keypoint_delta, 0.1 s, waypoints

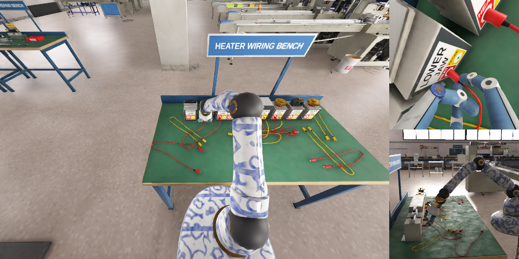R 72 660 693, 2 85 53, 2 53 -85, 24, tips 0 28 100, 10 14 145, -8 13 144. Base. Head 0 49. Camera 711, 0 75 66, 100 0 0

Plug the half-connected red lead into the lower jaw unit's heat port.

R500503504500506490500491515t500500499i495490497m507490496 B500501500 E503501
